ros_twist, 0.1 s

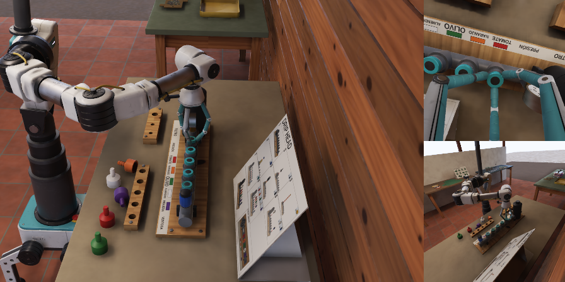R 582 -180 107, 1 1 -100, 28 96 1, 27, tips 0 -18 199, 18 11 199, -17 10 199. Base. Camera 652 -1530 1024, 0 83 -56, 100 2 2

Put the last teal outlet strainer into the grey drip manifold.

twist: {linear: {x: 0.000, y: 0.000, z: 0.000}, angular: {x: 0.00, y: 0.00, z: 0.00}}
gripper: {position: 0.012}
thumb: {thumb_x: 0.000, thumb_y: 0.000, thumb_z: 0.000}
index: {index_x: 0.000, index_y: 0.000, index_z: 0.000}
middle: {middle_x: 0.000, middle_y: 0.000, middle_z: 0.000}
cmd_vel: {linear: {x: 0.000, y: 0.000}, angular: {z: 0.00}}
